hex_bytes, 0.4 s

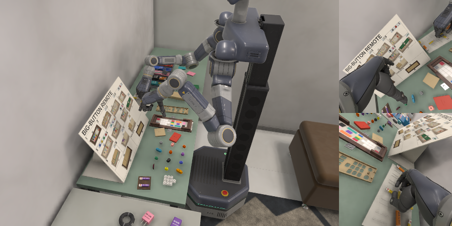R -116 886 1205, -1 100 -2, -36 -2 -93, 4, tips 18 33 106, 18 61 108, 6 43 74, -10 40 66, -21 39 59. L -60 712 876, -1 100 0, 96 1 -29, 72, tips 15 12 123, 15 -106 124, 6 -44 74, -10 -40 66, -22 -39 60. Base. Camera 915, 2 63 77, 100 -3 0

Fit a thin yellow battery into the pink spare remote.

80F7F39187478087B4FCE8068357FA8047D57FD8008008008008008008008008008008008008008008003FC800800800800800800800800800800800800800800800800800800
